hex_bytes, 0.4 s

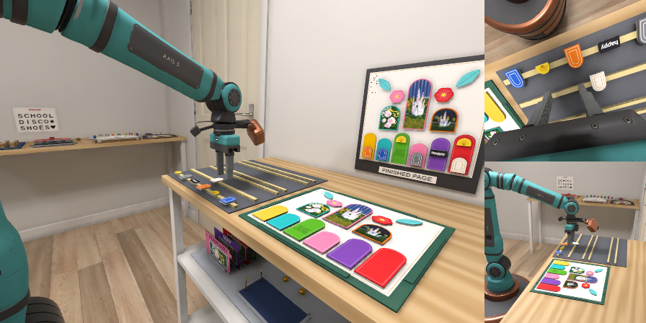R -53 194 670, 1 100 0, -52 1 86, 50. Base. Camera 249, 0 23 97, 100 -1 0

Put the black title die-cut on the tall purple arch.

A25B718488058066EF8AF800800800
